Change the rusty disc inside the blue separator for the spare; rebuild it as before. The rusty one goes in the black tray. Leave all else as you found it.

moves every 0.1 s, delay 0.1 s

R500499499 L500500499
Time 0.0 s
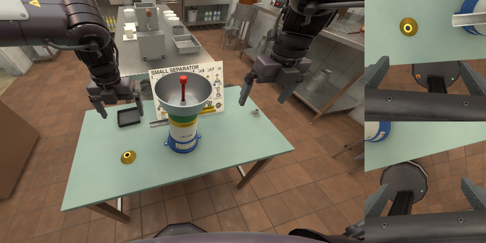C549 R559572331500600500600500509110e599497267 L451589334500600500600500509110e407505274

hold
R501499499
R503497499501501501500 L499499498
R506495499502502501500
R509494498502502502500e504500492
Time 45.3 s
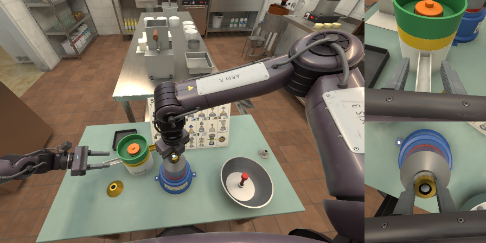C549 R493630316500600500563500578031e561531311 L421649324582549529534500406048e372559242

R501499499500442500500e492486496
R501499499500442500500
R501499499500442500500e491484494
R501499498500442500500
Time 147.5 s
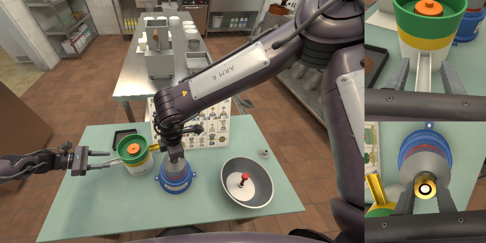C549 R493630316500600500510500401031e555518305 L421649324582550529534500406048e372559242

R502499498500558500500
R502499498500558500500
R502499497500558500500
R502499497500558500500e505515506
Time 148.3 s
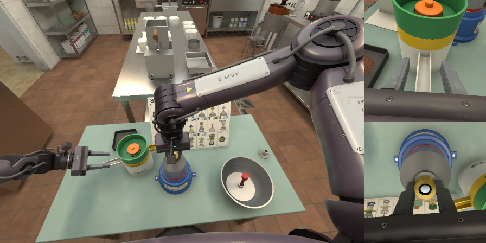C549 R493630316500600500401500510031e562531311 L421649323582550529534500406048e372559242

R501499496500557500500e498507502
R501499497500558500500e498502501
R500499497500558500500
R500499497500558500500e497501500
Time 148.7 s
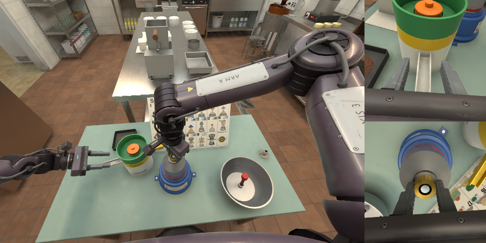C549 R493631316500600500444500583031e562534312 L421650323582550529534500406048e372559242

R500499497500558500500e497499500
R500499497500557500500e496496499
R500498498500558500500
R500498498500558500500e497500500
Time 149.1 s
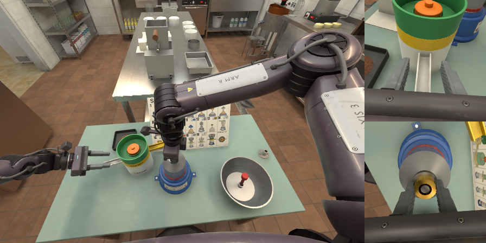C549 R493631316500600500518500598031e561533311 L421649323582550529534500406048e372559242

R500498498500555500510e497499500
R500498499500542500500
R500498499500525500500
R501498499500504500500
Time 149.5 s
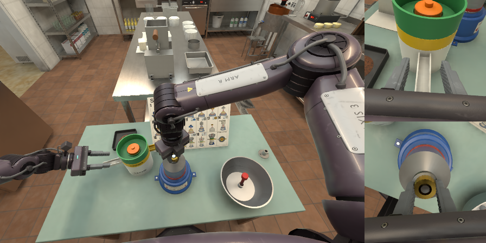C549 R493630316500600500585500553039e562535312 L421649324582550529534500406048e372559242

R502500499500485500500
R501500499500465500500e495490498
R501499499500449500500
R501499499500443500500e493485496
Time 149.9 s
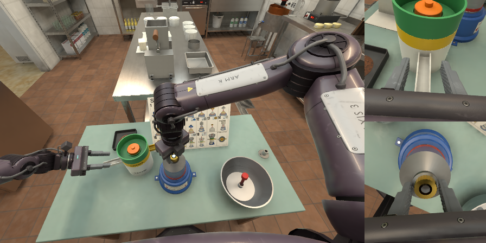C549 R493630316500600500570500572041e561533312 L421650324582550529534500406048e372559242

R501500499500442500500
R501499499500442500500e492485495
R501499499500442500500
R501499499500442501500e493486494
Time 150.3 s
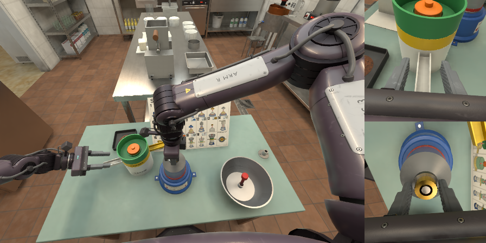C549 R493631316500600500479500598041e558525309 L421650324582550529534500406048e372559242

R501500498500442500500
R501499499500442500500e489484492
R501499499500443500500
R501499499500443501500
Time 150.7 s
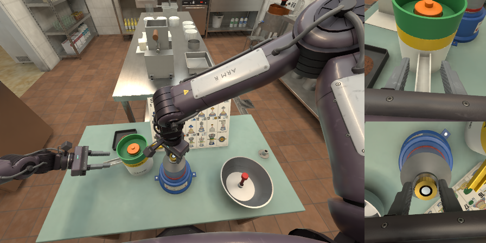C549 R493630316500600500411500545041e554517306 L421649324582550529534500406048e372559242

R501499499500442501500e489485491
R502500499500442500500
R501499499500442500500
R501499499500442500500
